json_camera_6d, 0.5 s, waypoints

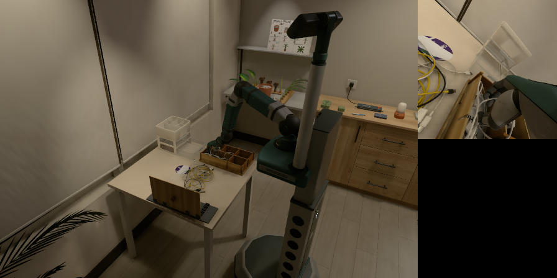R 26 109 1981, 2 82 57, -71 -38 59, 27, tips 16 31 123, 23 79 125, 6 67 124. Base. Camera 1151, 0 -86 -51
{"arm": {"position": [0.026, 0.109, 1.981], "rotation": [-0.701, 0.417, -0.579, -0.713, -0.384, 0.587], "gripper": 0.027, "thumb": [0.016, 0.031, 0.123], "index": [0.023, 0.079, 0.125], "middle": [0.006, 0.067, 0.124]}, "base": [0.000, 0.000, 0.000]}

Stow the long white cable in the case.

{"arm": {"position": [0.029, 0.081, 1.961], "rotation": [-0.695, 0.422, -0.582, -0.718, -0.370, 0.589], "gripper": 0.033, "thumb": [0.015, 0.023, 0.124], "index": [0.023, 0.071, 0.125], "middle": [0.006, 0.070, 0.125]}, "base": [0.000, 0.000, 0.000]}
